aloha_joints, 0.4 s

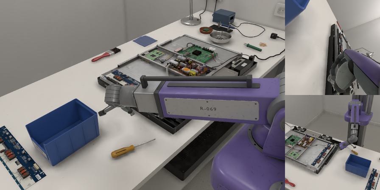R joints -21 76 59 -47 -76 57, 594 59 876, -23 -39 -89, 84 -55 2, 0, tips 17 39 104, 20 52 102, 7 33 72, -8 29 67, -16 31 59. Torso joints 689. Camera -45 626 1596, 57 -56 -59, -71 -70 -2
[-0.362, 1.331, 0.059, -0.816, -1.332, 0.988, 0.00, 0.017, 0.039, 0.104, 0.020, 0.052, 0.102, 0.007, 0.033, 0.072, -0.008, 0.029, 0.067, -0.016, 0.031, 0.059, 0.689]

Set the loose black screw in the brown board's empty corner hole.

[-0.293, 1.334, 0.046, -0.620, -1.061, 0.866, 0.00, 0.018, 0.045, 0.100, 0.020, 0.051, 0.102, 0.007, 0.033, 0.072, -0.008, 0.029, 0.065, -0.016, 0.031, 0.060, 0.689]
